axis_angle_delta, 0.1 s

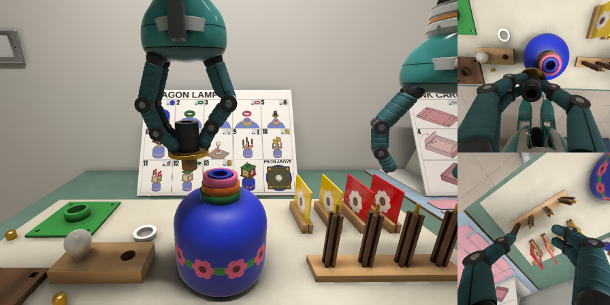R 463 -249 185, 0 0 -100, 46 89 1, 58, tips 0 -38 146, 12 36 147, -12 37 146. L 462 47 219, -1 0 -100, 0 -100 0, 18, tips 0 17 145, 12 -18 146, -12 -19 146. Base. Head 0 17. Camera 199 0 280, 96 0 -30, 0 -100 0

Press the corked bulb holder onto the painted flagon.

right position: 0.0 0.0 0.0; gripper: 5.8; thumb: 0.0 0.0 0.0; index: 0.0 0.0 0.0; middle: 0.0 0.0 0.0
left position: -0.4 -3.2 0.0; rotation: -0.97 0.20 0.13 0.1; gripper: 0.4; thumb: 0.0 -2.0 -1.0; index: 0.0 1.6 -0.6; middle: 0.0 1.7 -0.7
base: 0.0 0.0 0.0
